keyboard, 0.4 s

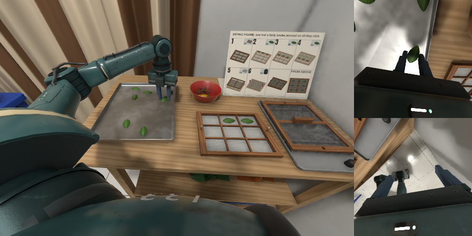R 511 277 58, 0 100 0, 85 0 -53, 110. L -56 349 494, 0 100 -1, 98 0 -22, 29. Base. Head 32 44. Camera 407, 0 70 72, 100 0 0

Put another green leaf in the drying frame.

L> d66 r10 s31 e26 x2
